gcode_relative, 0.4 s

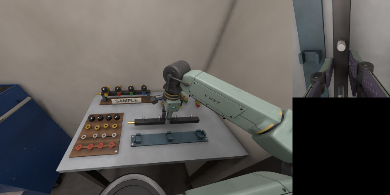R 500 -217 76, 1 -1 -100, 97 -25 1, 24. Base. Camera 237 -26 467, 73 -23 -64, -30 -95 0

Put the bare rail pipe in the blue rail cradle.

G91 G1 X-53.6 Y11.8 Z-0.8 A-0.1 B0.3 C0.6 S15.7
